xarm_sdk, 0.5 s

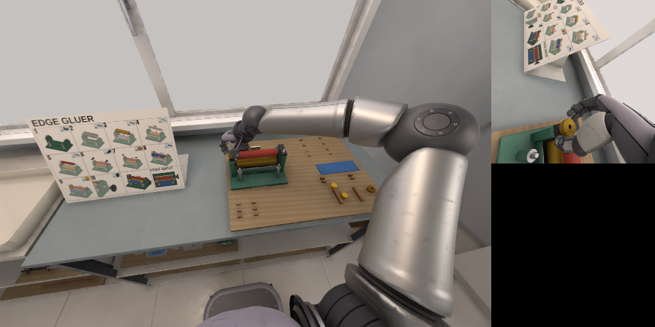R 536 -22 920, -1 -1 -100, 79 62 -1, 36, tips 13 15 104, 20 63 105, 6 64 105, -8 34 55. Base. Head -8 49. Camera 128 -14 1330, 65 -10 -75, -15 -99 0
arm.set_servo_cartesian([536.0, -21.9, 919.6, -179.4, 0.0, 128.1])
arm.set_gripper_position(376)
arm.move_thumb(12.6, 15.2, 104.5)
arm.move_index(19.7, 63.2, 105.2)
arm.move_middle(5.7, 63.7, 105.1)
arm.move_ring(-8.4, 33.9, 54.9)
base.move(0.0, 0.0, 0.0)
head.move(-8.5, 48.6)

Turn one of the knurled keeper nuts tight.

arm.set_servo_cartesian([537.9, -23.5, 919.7, -179.7, 0.1, 195.7])
arm.set_gripper_position(351)
arm.move_thumb(12.5, 17.8, 104.5)
arm.move_index(19.8, 60.6, 105.2)
arm.move_middle(5.7, 61.3, 105.1)
arm.move_ring(-8.4, 33.8, 55.6)
base.move(-0.1, -0.2, 0.0)
